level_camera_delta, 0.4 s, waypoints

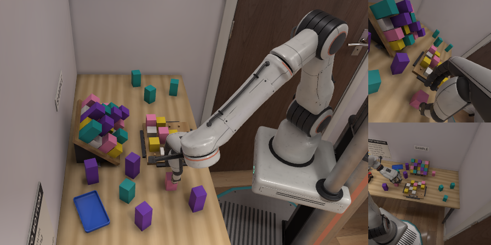R 64 807 686, 0 100 4, -17 -4 99, 46, tips 21 33 177, 34 100 178, 9 100 178, -15 58 93, -30 55 84. Base. Camera 892, 8 66 75, 99 -12 0

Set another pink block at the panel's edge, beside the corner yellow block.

R500517500500500500501t500500500i500500500m500500500r500500499l500500500 B500500500
